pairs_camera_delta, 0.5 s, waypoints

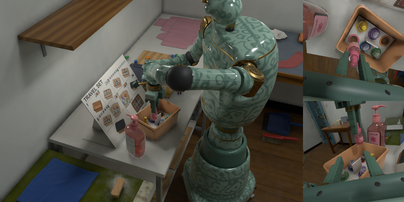R 19 -40 1577, 13 73 -67, -99 7 -11, 48. L 16 35 1447, 3 78 62, 38 -58 71, 22. Base. Camera 1898, -2 -78 -63

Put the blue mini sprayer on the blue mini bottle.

R: position x=+25 y=-64 z=+101 rotation rx=+15.5 ry=-4.5 rz=+2.8 grip=-3 | L: position x=+2 y=+45 z=+38 rotation rx=+0.0 ry=+0.0 rz=+0.0 grip=-10 | base forward=+0 left=+0 turn_left=+0.0
